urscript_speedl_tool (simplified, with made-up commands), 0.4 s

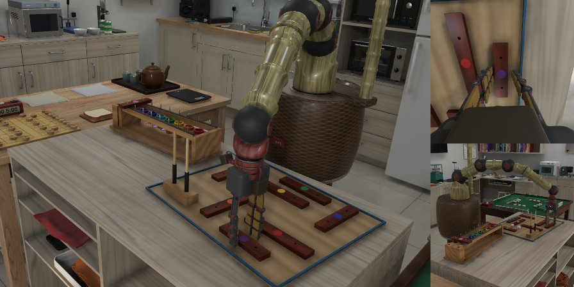R 93 572 833, 0 100 1, -77 1 -64, 48. Base. Camera 607, 2 38 92, 100 -5 0

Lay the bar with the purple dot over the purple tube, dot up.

speedl(in_tool([0.001, -0.001, 0.000, 0.01, -0.01, 0.00]), a=5)
rq_move(249)
set_base([0.000, 0.000, 0.000])
